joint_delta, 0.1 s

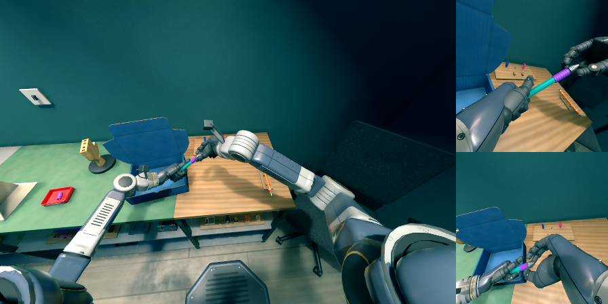R joints 24 54 -70 104 36 -69 94, 498 72 1039, -2 73 -68, 97 -15 -19, 19, tips 15 30 124, 23 64 125, 6 65 125, -10 39 63, -21 39 58. L joints 74 40 -89 86 99 -52 3, 478 120 919, -19 -85 -48, -98 18 7, 0, tips 55 -100 78, 23 -46 56, 6 -43 51, -12 -41 46, -28 -38 48. Torso joints 623. Base. Head -5 48. Camera 112 -6 1482, 67 -6 -74, -9 -100 0

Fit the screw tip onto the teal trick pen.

R604481414496555733240500i500500500m500500500r500500502l500501501 L500499500499500500498500t500500500i500499499m500498500r500498499l500499499 T501 B500500500 E500500
